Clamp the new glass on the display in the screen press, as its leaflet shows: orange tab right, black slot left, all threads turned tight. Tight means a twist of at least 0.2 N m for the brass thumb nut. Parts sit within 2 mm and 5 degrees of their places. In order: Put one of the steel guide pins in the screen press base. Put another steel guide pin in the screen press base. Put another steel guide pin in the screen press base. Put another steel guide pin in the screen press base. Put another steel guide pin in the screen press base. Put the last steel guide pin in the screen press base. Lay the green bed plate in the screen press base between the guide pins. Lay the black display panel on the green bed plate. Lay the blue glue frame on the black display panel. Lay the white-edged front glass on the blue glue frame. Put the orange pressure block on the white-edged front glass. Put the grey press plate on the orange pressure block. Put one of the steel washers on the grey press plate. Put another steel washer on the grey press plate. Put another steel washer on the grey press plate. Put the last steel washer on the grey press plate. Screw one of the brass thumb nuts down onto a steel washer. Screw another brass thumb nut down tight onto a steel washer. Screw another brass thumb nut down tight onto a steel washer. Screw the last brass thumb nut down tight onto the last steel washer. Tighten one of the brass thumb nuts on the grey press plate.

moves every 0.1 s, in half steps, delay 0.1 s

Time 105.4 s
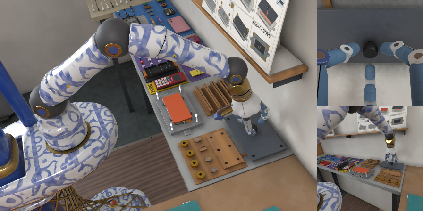C542 R540695432525596506524487596037t500474646i522513647m477513646e452596427

R501518501t500502500i497498500m502499500
R501512501t500505500i495497500m504498500
Rm504498500
Rt500505500i495497500m504498500
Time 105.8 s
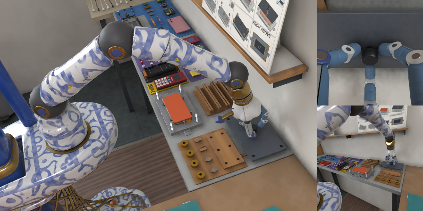C542 R541698432526596506524487596030t500477646i519511647m479512647e453598427

Rt500505500i495497500m504497500
Rt500505500i499500500m504497500
Rt500499500m504497500
Rt500504498i493496497m504498498
Rt500510496i486491493m510494494
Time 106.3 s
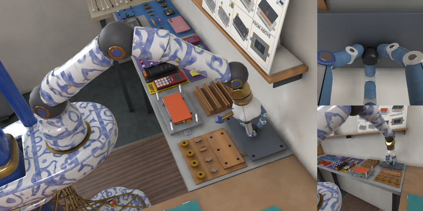C542 R541698432526596506524487596024t500479647i518511647m483510647e453598427

Rt500512495i484490492m513493493
R499498499
R496486499
R489472500
R465452508t500512495i485490492m513493493
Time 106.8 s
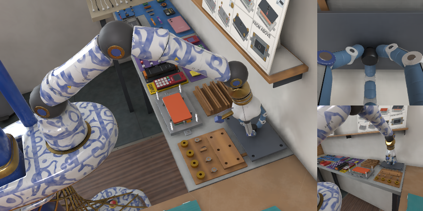C542 R540697432526596506524487596021t500481647i516510647m484509646e453597427

R437442518
R416448534t500513494i483489490m515492492
R407462547t500515493i481487489m516491491
R406480560499500504500t500516492i481487488m517490490
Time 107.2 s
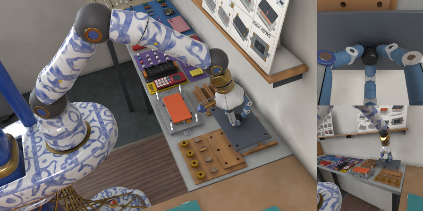C542 R526687437526596506524487596021t500481647i516509647m485509646e442585429

R406492566499502507500
R408498570
R408498570500500506500
R406498568
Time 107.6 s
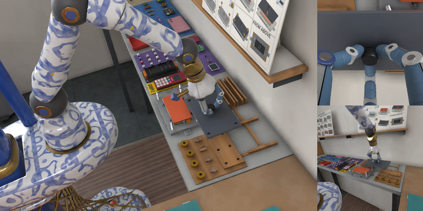C542 R506685451524597505525488596020t500481646i516509647m485509646e430575436

R408498567499500504500
R410498567499500504500
R416500564499500507500
R435500549
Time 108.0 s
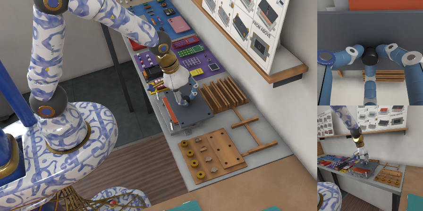C542 R487685465522597505525490596020t500481646i516509647m485509646e418569442

R456498533
R477498516
hold
hold
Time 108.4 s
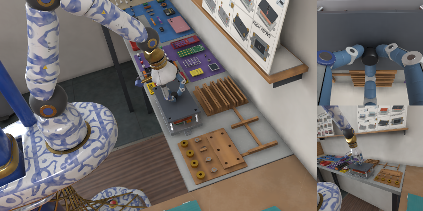C542 R478685471520598504525490596020t500481646i516509647m485509646e413567445

Ri481486488m516490491
hold
R501502501
R503504503501500501500
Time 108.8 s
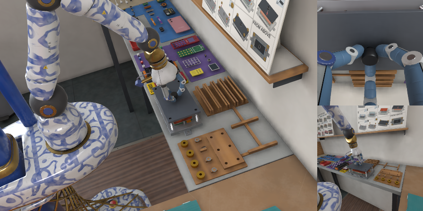C542 R479685471520598505525490596020t500481646i516509647m485509646e413567445

R501506501
R501506501500500503500
R500508500
R500510500500500500500
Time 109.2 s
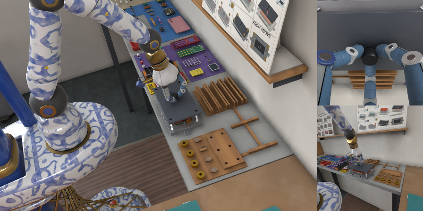C542 R479687472518598505525490596020t500481646i516509647m485509646e415568445

R500510500
R500508500
R500508500
R499508499
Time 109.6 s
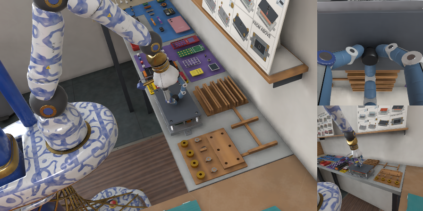C542 R479689472519598505525490596020t500481646i516509647m485509646e417568446

R499510499
R500510500
R500508500
R500508500
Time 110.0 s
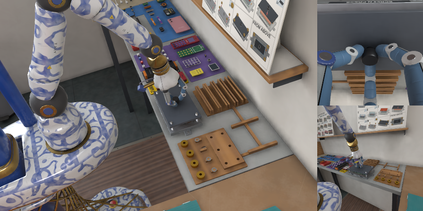C542 R479692472519598505525490596020t500481646i516509647m485509646e418569446

R500508500
R500508500i482485487m515490491
R499508499
R499506499
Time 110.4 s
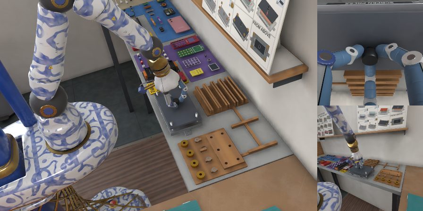C542 R479694472519598505525490596020t500481646i516509647m485509646e420570447

R500502500
R500498500
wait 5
R500500500t500508496i491492495m507495496
Rt500501500i499500500m501500500
Rt500499500i501500500m499500500
Rt500499500i501501500m499501500
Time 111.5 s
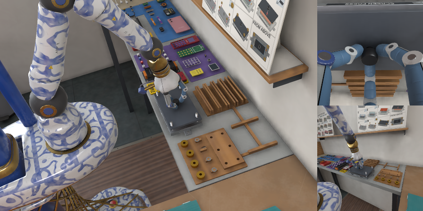C542 R479694471519598505525490596023t500479647i517510647m484509646e420570447

Rt500498500i501501500m498501500
Rt500498500i502501500m498501500
Rt500493499i507504499m494503500
Rt500495499i506503499
Rt500497500m496503501
hold
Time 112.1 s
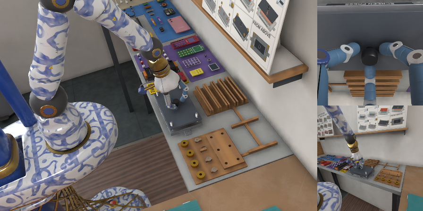C542 R479694472519598505525490596035t500473646i522513646m479512646e420570447

R500492500m499501500
R500476500
R500468500m499500500
R500470500
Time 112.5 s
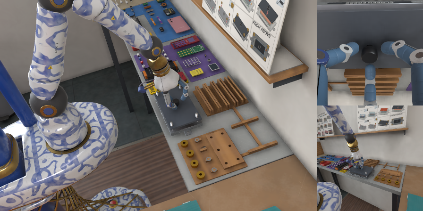C542 R479692472519598505525490596038t500473647i524513646m477513646e419569446

R500480500
hold
hold
hold
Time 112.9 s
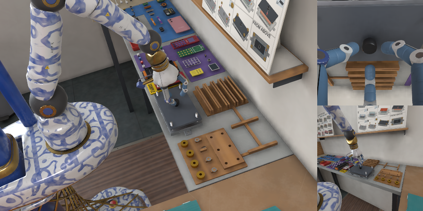C542 R479688472519598505525490596039t500473647i524513646m476513647e416568445

Rt500497501i502502501m498502501
Rt500484504i513508504m486508504
Rt500467504i530518504m470518504
Rt500458501i540523500m460523500
Rt500464497i534520496m466519496
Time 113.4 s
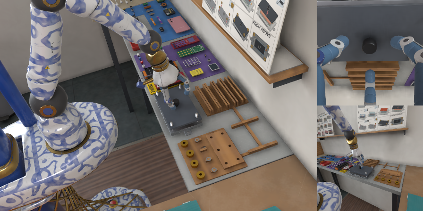C542 R479688472519598505525490596086t500448651i544525651m456526652e416568445

Rt500478495
Rt500489496
Rt500495498
hold
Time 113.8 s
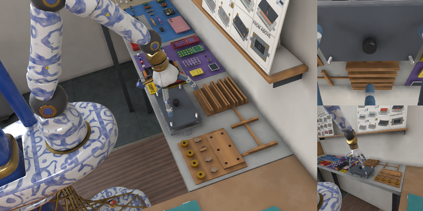C542 R479688472519598505525490596142t500418647i571541647m430540647e416568445

R501500499t500509501i497498500m503499500
R504500490t500514501i492495500m508496500
R507498484499500501500t500512500i490494500m510495500
R506498481500500503500t500508499i491495499m509495499
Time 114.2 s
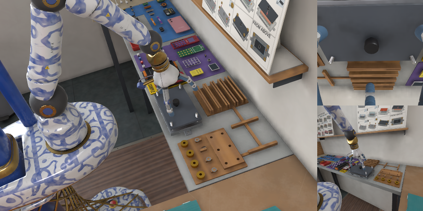C542 R479688470519598505525490596131t500428647i565537647m435537647e416568445

R508500483500500503500t500505499i491495499m508495499
R507500484t500504500i490494500m509495500
R506500481497500503500t500505500i489494500m510494500
R508498477t500506500i489494500m510494500
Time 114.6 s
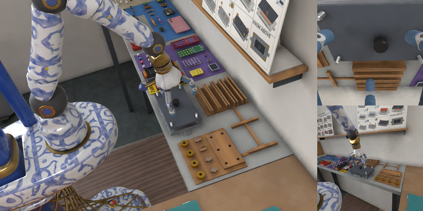C542 R481688467517598505525491596109t500435647i553531646m446531647e417568444

R510500474499500504500t500508500i490494500m510494500
R510500471499500504500t500508500i489494499m510494500
R510500471499500504500t500508500i490494495m510494497
R510498471499500504500t500508500i490494491m510494492
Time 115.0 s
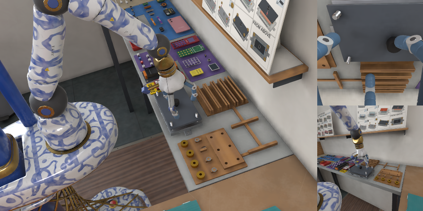C542 R483688461514599503526493596083t500445647i540523646m459524647e418569442

R512498473t500508500i489494488m510494488
R512500470499500504500t500510497i490494491m510494489
R512500470t500512492i490494495m510494493
R512500470497500503500t500512489i491495498m510495497
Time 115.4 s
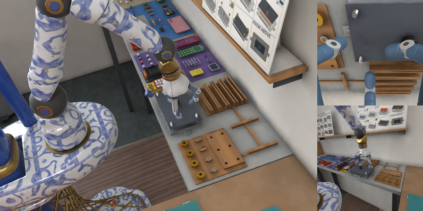C542 R485688455511599503526494597054t500457645i526515634m472516634e420570440

R510498471497500503500t500512489i490494499m509495499
R512498473499500504500t500510493i494496500m510494500
R510500471499500504500t500507497i496497500m504497500
R510500471499500504500t500505499i496498500m504497500
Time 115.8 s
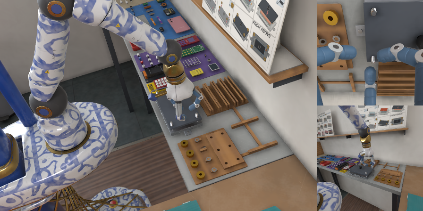C542 R488687449508600502526496597028t500472633i516509633m484510633e423571438

R512500470499500504500t500505500m503499500
R510502471t500505500i498499500
R512502470497500503500t500506500
R510502471499500504500t500506500
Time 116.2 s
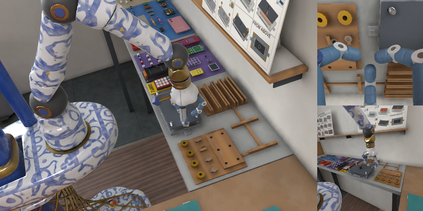C542 R490688442506600501526497597019t500478632i513508633m487508633e425572435

R512502473499500504500t500505500
R510504474t500501500i498499499m501499499
R508508477499500501500t500502498i495497497m505497497
R506514481499500501500t500501500i501500500m499500500
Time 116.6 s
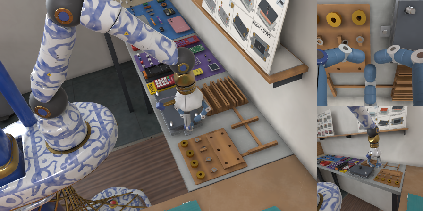C542 R493689436503600500526499597013t500483632i511507632m488507632e428574433

R505520486499500501500t500502501i502501501m498501501
R505522488499500501500t500501501
R505522488499500501500
R505522488
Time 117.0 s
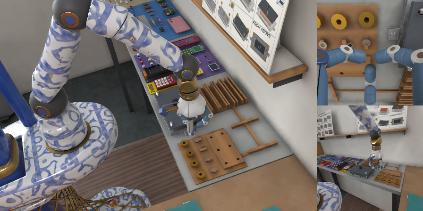C542 R494693433501600499526500597014t500485633i513507632m487508632e432576432

R504520490
R501514496
R499510499
R500510500
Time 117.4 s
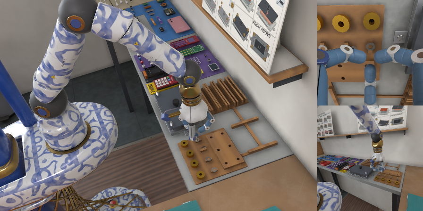C542 R494697432501600499526500597015t500485632i513507632m487508633e434578431

R500510500
R500508500
R500508500
hold
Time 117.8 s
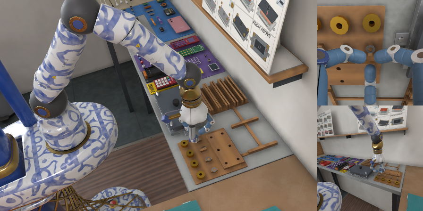C542 R494699432501600499526501597015t500485632i513507632m487508633e435579431

hold
hold
R500516500500500503500
R499532499
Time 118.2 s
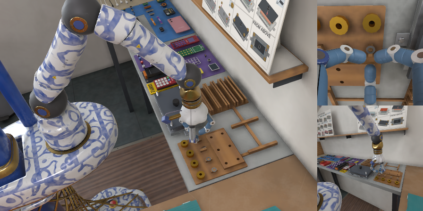C542 R494699432501600499526501597015t500485632i513507632m487508633e436579431

R500532500
R497522500
R499510501
hold
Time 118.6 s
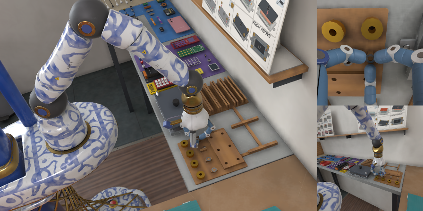C542 R494705432500600499526501597015t500485632i513507632m487508632e440582431

R500500500
Rt500503500i498499500m502499500
Rt500505500i496498500m504498500
Rt500505500i496498500
Rt500505500i496498500m504498500
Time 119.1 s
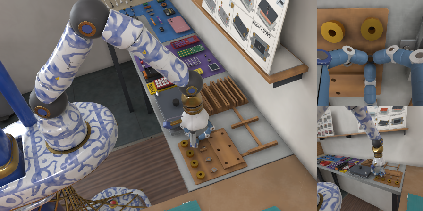C542 R494705432500600499526501597010t500488633i512507633m488507633e440582431

Rt500501498i497499498m502498498
Rt500503497i495497496m505497496
Rt500505495i492495493m508495493
Rm507496495
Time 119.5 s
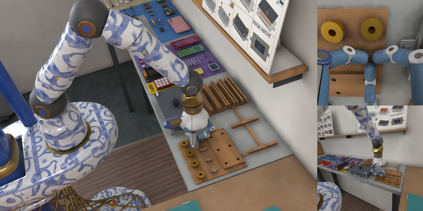C542 R494705432500600499526501597009t500488633i511506633m489507633e440582431

Ri492496494
hold
hold
R500490500
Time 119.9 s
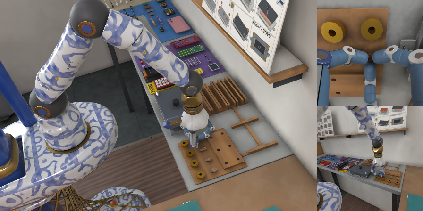C542 R494705432500600499526501597009t500488633i511506633m489507633e440582431

R500476500
R500450500
R499430507
R495424531
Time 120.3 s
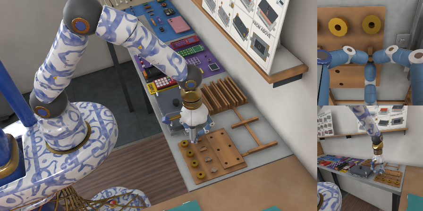C542 R494698432500600499526501597009t500488633i511506633m489507633e436580431

R492434558500500500500
R489460582
R486486597
R485498604
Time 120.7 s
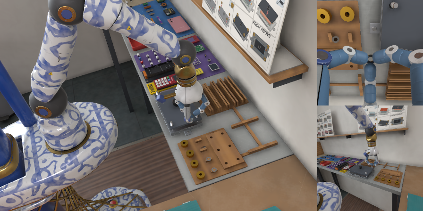C542 R492687446501600499526501597009t500488633i511506633m489507633e428574436

R484500605
R484500602
R487500602
R485500604
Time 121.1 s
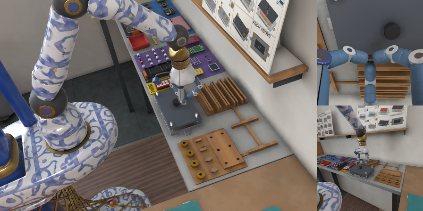C542 R488687468500600499526501597009t500488633i511506633m489507633e428574444

R484500602
R484502600
R488506592
R492516561
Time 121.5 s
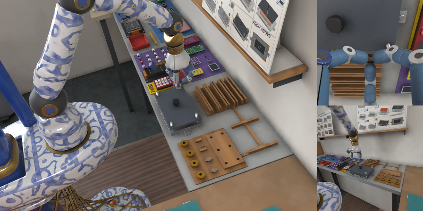C542 R485687490500600499526501597009t500488633i511506633m489507633e429576453

R495522528
R497516509
hold
R500500500
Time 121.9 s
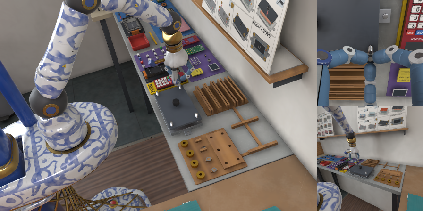C542 R484690496500600499526501597009t500488633i511506633m489507633e431579458

hold
hold
R501504499
R501510499
R501512499
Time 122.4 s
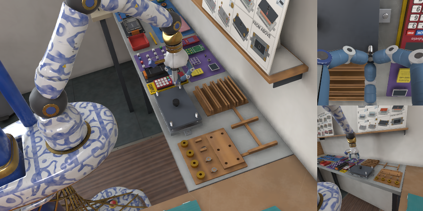C542 R484691496500600500526500597009t500488633i511506633m489507633e432579458

R499512499
R499510499
R500510500
R500510500
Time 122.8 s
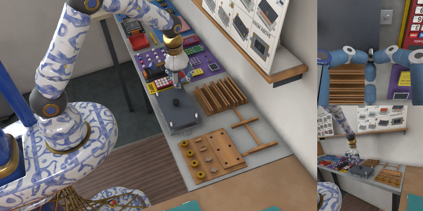C542 R484694496500600500526500597009t500488633i511506633m489507633e433580458

R500512500
R500512500
R500512500
R500510500
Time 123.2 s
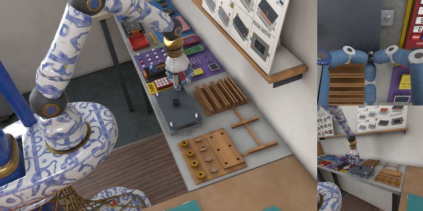C542 R484696496500600500526500597009t500488633i511506633m489507633e434581459

R500510500
R500510500
R500510500
R499506499
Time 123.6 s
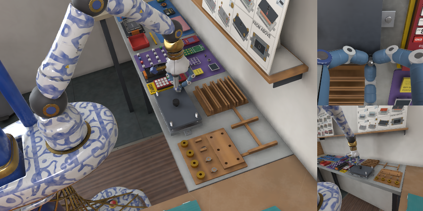C542 R484698496500600500526500597009t500488633i511506633m489507633e435582459

hold
R501500499
hold
Rt500504498i493497495m505496496
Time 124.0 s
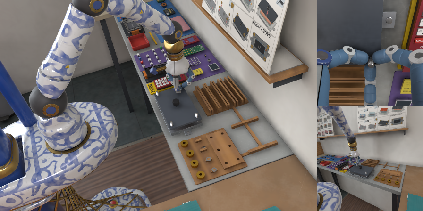C542 R484699496500600500526500597010t500488633i512506633m489507633e435582460

R500500500t500501499i498499498m502499499
Rt500499500i501500500m499500500
Rt500498500i501501500m499501500
Rt500498500i502501500m498501500
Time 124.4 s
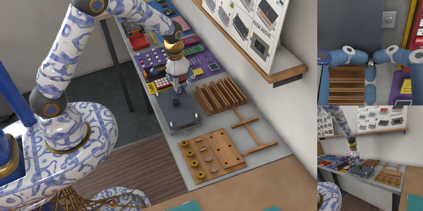C542 R484699496500600500526500597010t500487633i512506633m489507633e435582460

Rt500497500i503502500m497502500
Rt500497500i504502500m497502500
Rt500497500
hold
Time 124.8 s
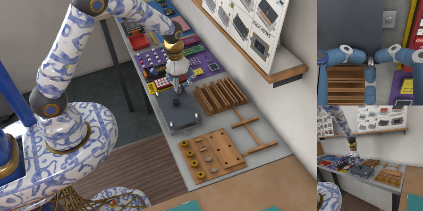C542 R484699496500600500526500597017t500484633i515508633m486509633e435582460

hold
R500496500
R501470499
R503446491t500502500i497499500m502498500
R507444460t500503499i497499499m503498499
